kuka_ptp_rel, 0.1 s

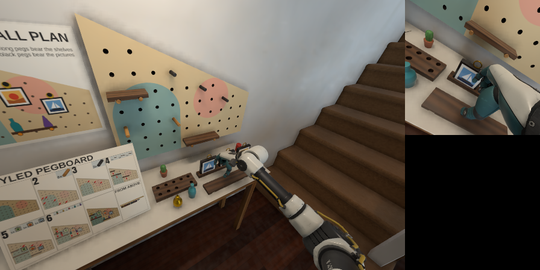R joints 14 51 102 56 -57 9, 538 -419 95, 15 19 -97, 98 5 17, 44, tips 15 7 124, 15 88 126, 6 44 74, -10 40 66, -21 39 60. Torso joints 248. Base. Head -30 27. Camera 131 -50 645, 71 -44 -55, -49 -87 6

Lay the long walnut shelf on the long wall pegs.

PTP_REL {A1 1.06, A2 0.67, A3 -4.36, A4 4.78, A5 -1.04, A6 -2.72}
GRIP(43.6)
